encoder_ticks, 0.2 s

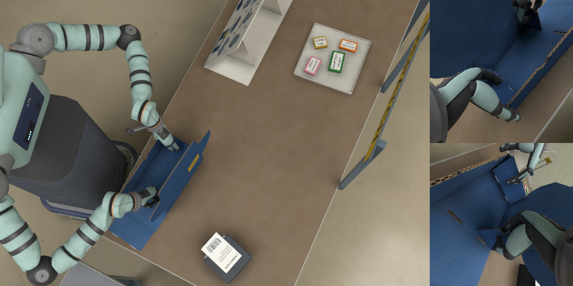R joints 42 51 -50 113 56 -65 18, 490 -144 830, 30 -18 -94, 52 86 0, 0, tips 15 32 90, 16 43 90, 5 38 53. L joints 57 39 -57 106 72 -91 69, 473 68 843, -16 9 -98, -86 47 19, 74, tips 13 3 105, 18 -81 106, 5 -85 105. Torso joints 242. Base. Camera 838 -368 2422, -11 28 -95, 98 19 -6
2525,2633,1483,3335,2681,1312,2254,0,15,32,90,16,43,90,5,38,53,2692,2496,1402,3253,2865,1016,2836,74,13,3,105,18,-81,106,5,-85,105,242,0,0,2048

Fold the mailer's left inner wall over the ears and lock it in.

2525,2632,1482,3331,2682,1314,2252,0,18,49,77,19,29,79,5,38,53,2690,2499,1404,3249,2866,1025,2819,74,13,4,105,18,-83,106,2,-85,105,241,0,0,2048
